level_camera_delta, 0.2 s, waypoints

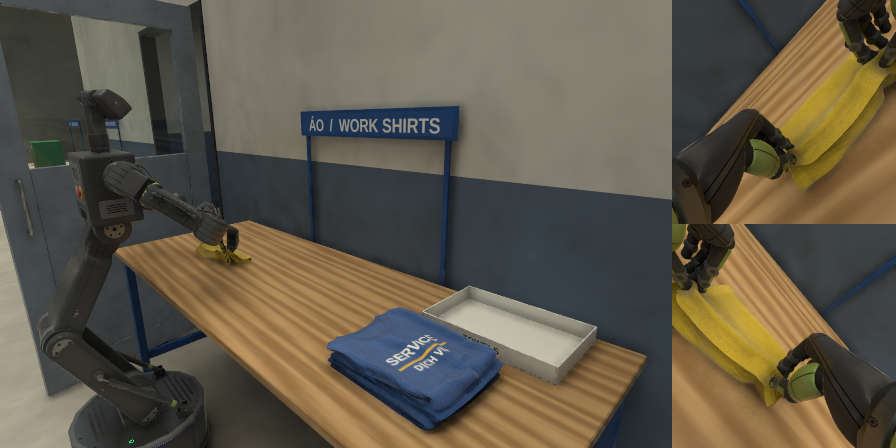R -478 551 1654, 3 100 3, 51 -4 86, 4, tips 21 34 125, 21 54 127, 8 51 126, -12 47 122, -28 49 109. L -615 553 1801, 2 100 2, -88 3 -47, 0, tips 17 -35 124, 22 -51 126, 3 -47 125, -12 -47 121, -28 -49 109. Base. Camera 619, -1 26 96, 100 3 0

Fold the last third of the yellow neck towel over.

R501498501500500500496t499539480i498477489m497487493r500500500l500500500 L500497500501501500500t503462481i496524488m502510494r500500500l500500500 B500500500
